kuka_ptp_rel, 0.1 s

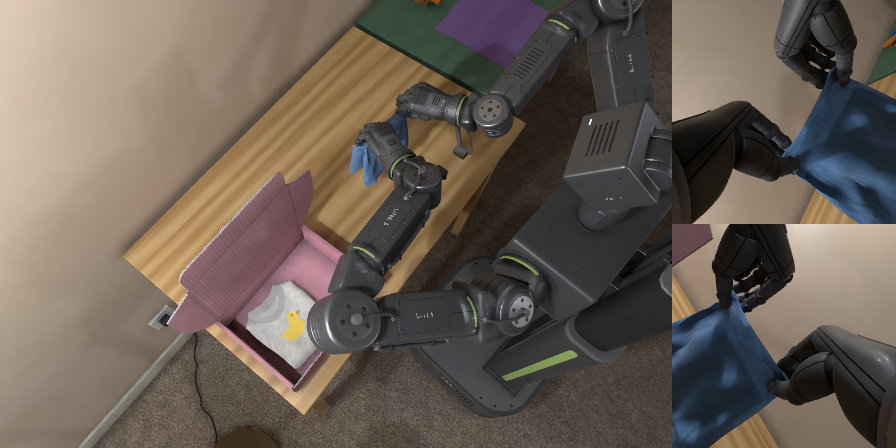R joints 135 24 -113 132 -138 70 -84, 478 10 253, 61 0 -79, 72 43 55, 4, tips 13 29 105, 17 46 106, 3 44 106, -10 38 103, -23 40 92. L joints 131 55 -113 142 38 -64 77, 478 113 254, 61 0 -79, -72 42 -56, 3, tips 13 -29 105, 17 -45 106, 3 -44 106, -11 -39 103, -24 -40 92. Torso joints 560. Base. Camera 110 541 1116, 30 -26 -92, -71 -70 -4

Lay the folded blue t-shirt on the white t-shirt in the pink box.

R: GRIP(0.0)
L: GRIP(0.5)
SET_base({forward -5.5, left 29.0, turn_left 0.28})
